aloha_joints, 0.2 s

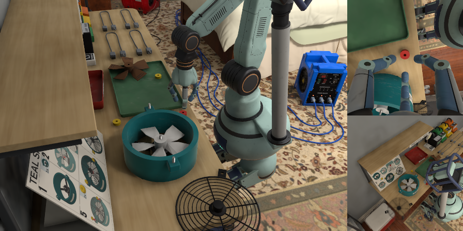R joints -14 -26 137 -4 57 -121, 224 50 72, 0 0 -100, -74 68 0, 44, tips 0 -30 146, 26 15 146, -26 15 147. Torso joints 86. Base. Camera 529 974 772, -22 -75 -62, -96 27 1
[-0.249, -0.461, 2.391, -0.069, 0.998, -2.118, 0.31, 0.000, -0.030, 0.146, 0.026, 0.015, 0.146, -0.026, 0.015, 0.147, 0.086, 0.000, 0.000, 0.000]

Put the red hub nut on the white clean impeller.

[-0.248, -0.442, 2.417, -0.073, 0.952, -2.114, 0.31, 0.000, -0.031, 0.146, 0.026, 0.015, 0.146, -0.027, 0.015, 0.147, 0.086, 0.000, 0.000, 0.000]
